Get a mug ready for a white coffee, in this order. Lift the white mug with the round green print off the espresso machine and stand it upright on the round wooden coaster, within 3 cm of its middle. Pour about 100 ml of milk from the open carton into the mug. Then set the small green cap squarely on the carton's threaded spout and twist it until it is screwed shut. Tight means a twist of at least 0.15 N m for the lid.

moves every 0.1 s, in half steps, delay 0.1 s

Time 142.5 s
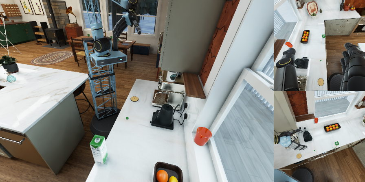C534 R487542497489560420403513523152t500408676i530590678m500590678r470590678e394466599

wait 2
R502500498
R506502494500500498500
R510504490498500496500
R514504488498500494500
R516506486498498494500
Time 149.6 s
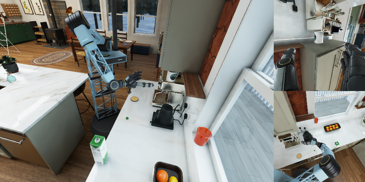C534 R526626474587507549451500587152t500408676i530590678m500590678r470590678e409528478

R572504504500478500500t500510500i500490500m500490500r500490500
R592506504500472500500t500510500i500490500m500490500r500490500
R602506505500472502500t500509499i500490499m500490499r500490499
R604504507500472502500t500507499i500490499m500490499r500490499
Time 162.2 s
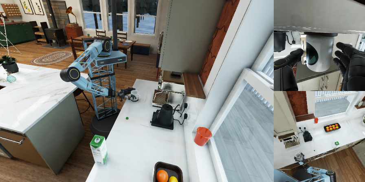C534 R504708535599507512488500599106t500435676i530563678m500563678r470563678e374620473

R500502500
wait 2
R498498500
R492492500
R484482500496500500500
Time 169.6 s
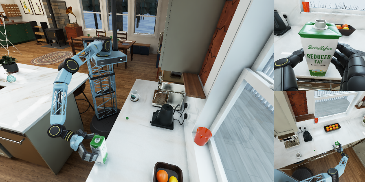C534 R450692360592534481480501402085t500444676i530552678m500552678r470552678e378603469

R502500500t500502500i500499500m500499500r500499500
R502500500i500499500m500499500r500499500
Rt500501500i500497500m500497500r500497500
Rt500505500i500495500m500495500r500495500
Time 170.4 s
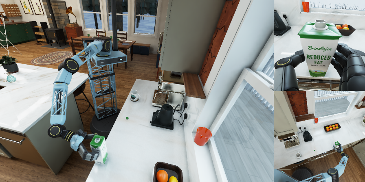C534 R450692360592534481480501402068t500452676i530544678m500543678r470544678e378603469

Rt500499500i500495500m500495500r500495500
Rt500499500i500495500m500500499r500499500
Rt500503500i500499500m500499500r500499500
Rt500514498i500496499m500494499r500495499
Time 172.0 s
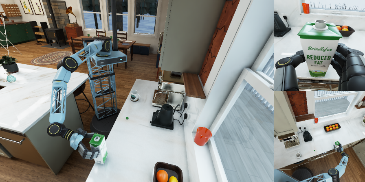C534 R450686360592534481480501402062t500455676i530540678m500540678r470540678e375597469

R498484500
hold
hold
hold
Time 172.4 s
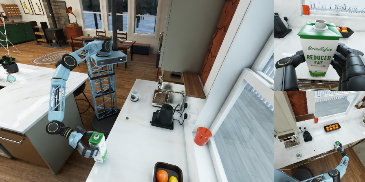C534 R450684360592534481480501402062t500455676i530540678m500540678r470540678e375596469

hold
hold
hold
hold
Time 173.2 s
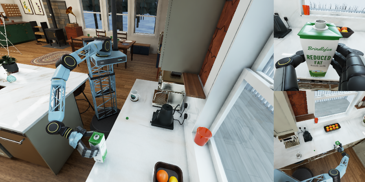C534 R450684360592534481480501402062t500455676i530540678m500540678r470540678e375596469

R505488528500496500500
R511484548502492500500
R516480568504490500500
R520474585506488500500
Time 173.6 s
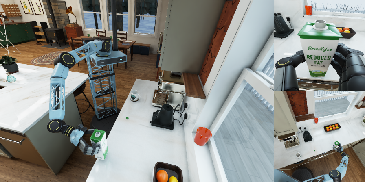C534 R451683366593535484483501402062t500455676i530540678m500540678r470540678e372591470

R521472597508486500500
R521470603508484500500
R523472603508482500500
R523472603508482500500
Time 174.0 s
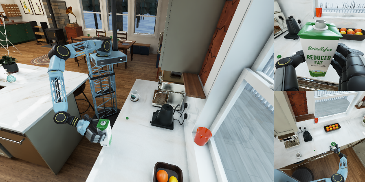C534 R456678386593535494491506401062t500455676i530540678m500540678r470540678e365577473

R523474603506482500500e496440512
R523472603506482500500e500444510
R525472603508482500500e498450512
R523472603508482500500
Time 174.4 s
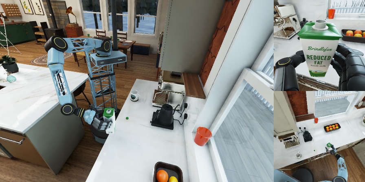C534 R461673408593536506503510401062t500455676i530540678m500540678r470540678e362565476

R523472603508482500500
R525472603508482500500
R525472601508482500500
R523474601508482500500
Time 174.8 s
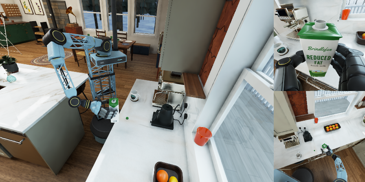C534 R467667433591535520515515402062t500455676i530540678m500540678r470540678e361552480

R523474603508484500500
R525476603508484500500
R525480603508482502500
R525486603510482504500
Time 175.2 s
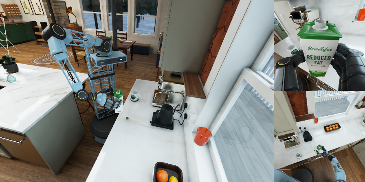C534 R472662455588534532526520406062t500455676i530540678m500540678r470540678e362544483

R525490605510484504500
R525492605510484504500
R525494605512484504500
R527498603512484504500
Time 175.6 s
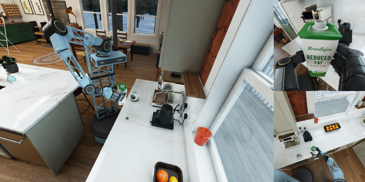C534 R478660478583535544536527411062t500455676i530540678m500540678r470540678e367540483

R525498603510484504500
R525496605510484506500
R525496605510484506500
R525496603512484506500
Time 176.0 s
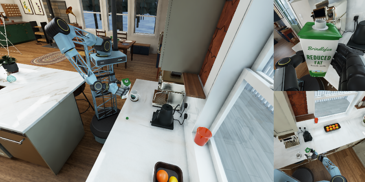C534 R483660501576534555544535417062t500455676i530540678m500540678r470540678e373538481

R525496603512484506500
R525496603510484504500
R523498601510486506500
R518506593514486508500
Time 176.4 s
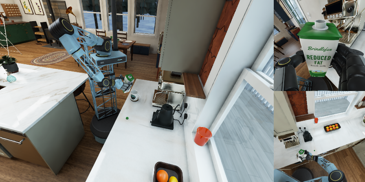C534 R488660521569533564551541424062t500455676i530540678m500540678r470540678e379539478

R510518580516484512500
R500536564518484516500
R491550550521484521500
R483560540523484523500
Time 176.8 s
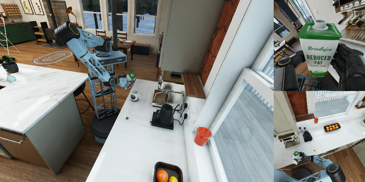C534 R490665539559531575554553435062t500455676i530540678m500540678r470540678e392544473

R479566533523484525500
R479566531523484527500
R479564529525486527500
R483554524525488527500
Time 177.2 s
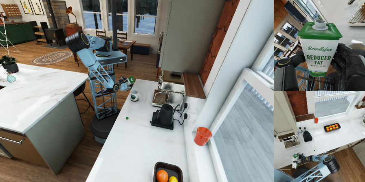C534 R486679547545525586550572452062t500455676i530540678m500540678r470541678e409557466

R488544518523490529500
R494530510523494529500
R498520504523498529500
R500510500521498529500e554520501
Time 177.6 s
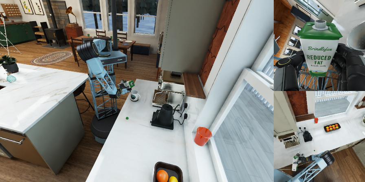C534 R483689552534515593535590472062t500455676i530540678m500540678r470541678e426571464

R500504500521498529500e552516503
R504498500521500527500
R502494500519500525500
R500490500517500522500
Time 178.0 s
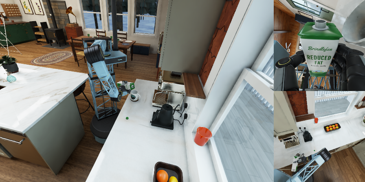C534 R483690551532508595516598487062t500455675i530540678m500541678r470541678e434575464

R502490500517500522500
R502490500515500520500
R502490500514500516500
R500492500510500512500
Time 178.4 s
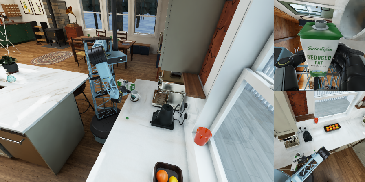C534 R483688551531502595501600498062t500455675i530540678m500541678r470541678e439576465

R500494500506500508500
hold
hold
hold
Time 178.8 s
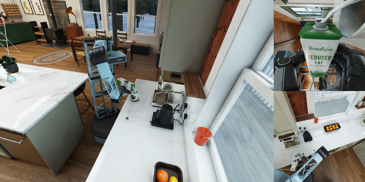C534 R483688551531500595496600501062t500455675i530540678m500541678r470541678e440576465

hold
hold
hold
hold
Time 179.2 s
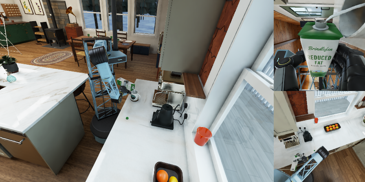C534 R483688551531500595497600501062t500455675i530540678m500541678r470541678e440576465

hold
hold
hold
hold
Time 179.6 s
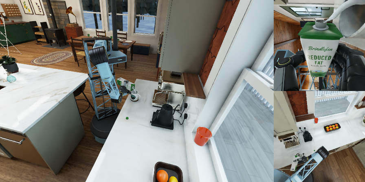C534 R483688551531500595497600501062t500455675i530540678m500541678r470541678e440576465

hold
hold
hold
hold
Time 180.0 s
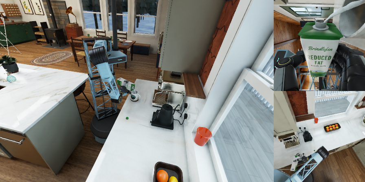C534 R483688551531500595497600501062t500455675i530540678m500541678r470541678e440576465

hold
hold
hold
hold
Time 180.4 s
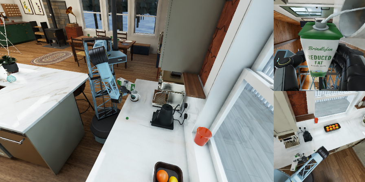C534 R483688551531500595497600501062t500455675i530540678m500541678r470541678e440576465

hold
hold
hold
R500492500504502502500
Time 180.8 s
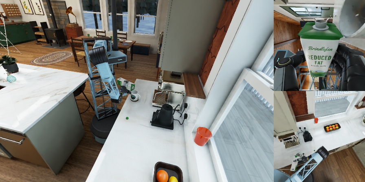C534 R483688551531500595497600501062t500455675i530540678m500541678r470541678e440576465

R500488498506502504500
R498492498506500504500
hold
hold
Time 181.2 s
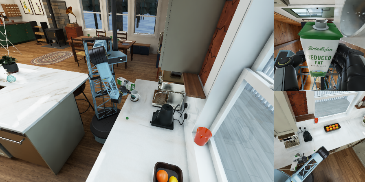C534 R483687551531497595495600504062t500455675i530540678m500541678r470541678e440576465

hold
hold
hold
hold
